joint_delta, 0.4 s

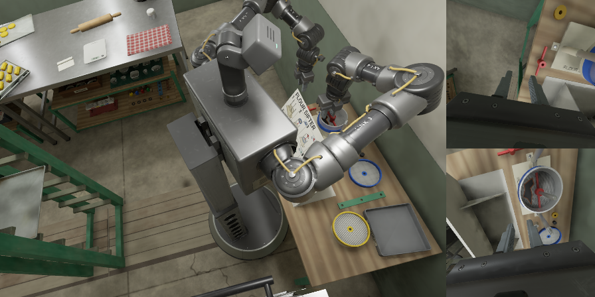R joints 104 1 -108 106 -70 9 118, 451 -14 226, 0 0 -100, 97 -24 0, 26. L joints 99 27 -124 104 -59 0 -31, 512 229 132, 0 0 -100, -26 -97 0, 36. Torso joints 881. Base. Camera -109 -432 1154, 10 48 -87, 87 -46 -15

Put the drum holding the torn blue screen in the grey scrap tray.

R461438470402524487481500 L501499501500499501501500 B500500500
